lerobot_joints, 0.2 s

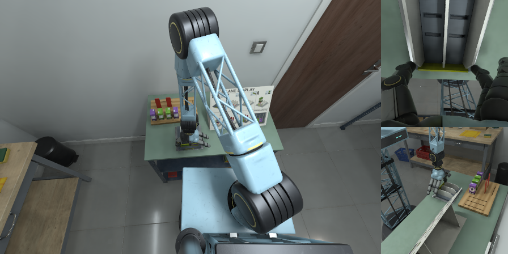R joints -26 60 3 126 29 -7 83, 451 212 50, 0 -1 -100, 9 -100 1, 135, tips 0 -82 176, 30 122 159, 0 76 178, -30 122 159. Torso joints 796. Base. Camera 7 204 1070, 49 0 -87, 1 -100 0
{"j1.pos": -25.8, "j2.pos": 59.9, "j3.pos": 3.1, "j4.pos": 126.4, "j5.pos": 29.5, "j6.pos": -6.8, "j7.pos": 82.9, "grip.pos": 88, "thumb_x.pos": 0.0, "thumb_y.pos": -82.1, "thumb_z.pos": 176.3, "index_x.pos": 30.3, "index_y.pos": 121.8, "index_z.pos": 159.2, "middle_x.pos": 0.0, "middle_y.pos": 76.0, "middle_z.pos": 178.1, "ring_x.pos": -30.3, "ring_y.pos": 121.8, "ring_z.pos": 159.1, "t1.pos": 796.4, "forward.pos": 0.0, "left.pos": 0.0, "turn_left.pos": 0.0}

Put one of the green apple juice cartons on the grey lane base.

{"j1.pos": -27.0, "j2.pos": 56.2, "j3.pos": 1.7, "j4.pos": 128.0, "j5.pos": 28.9, "j6.pos": -4.3, "j7.pos": 81.5, "grip.pos": 76, "thumb_x.pos": 0.0, "thumb_y.pos": -71.8, "thumb_z.pos": 175.8, "index_x.pos": 30.3, "index_y.pos": 124.3, "index_z.pos": 156.5, "middle_x.pos": 0.0, "middle_y.pos": 64.8, "middle_z.pos": 178.1, "ring_x.pos": -30.3, "ring_y.pos": 123.5, "ring_z.pos": 157.6, "t1.pos": 796.5, "forward.pos": 0.0, "left.pos": 0.0, "turn_left.pos": 0.0}
